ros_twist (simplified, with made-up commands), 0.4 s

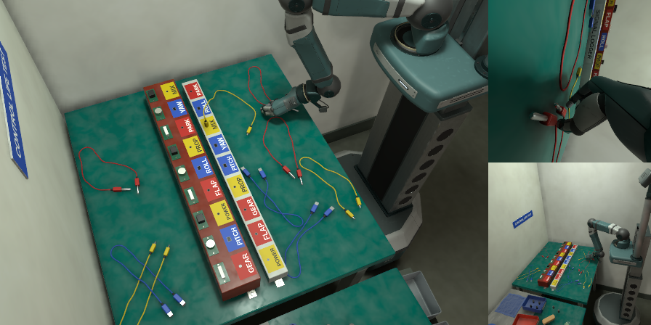R 402 -200 12, 25 -73 -63, 95 33 0, 17, tips 15 24 124, 15 69 125, 7 43 74. Base. Camera 879 729 1226, -21 -51 -83, -92 38 0

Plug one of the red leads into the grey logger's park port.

twist: {linear: {x: -0.039, y: 0.038, z: -0.001}, angular: {x: 0.00, y: 0.00, z: 0.04}}
gripper: {position: 0.017}
thumb: {thumb_x: 0.000, thumb_y: 0.000, thumb_z: 0.000}
index: {index_x: 0.000, index_y: 0.000, index_z: 0.000}
middle: {middle_x: 0.000, middle_y: 0.000, middle_z: 0.000}
cmd_vel: {linear: {x: 0.000, y: 0.000}, angular: {z: 0.000}}
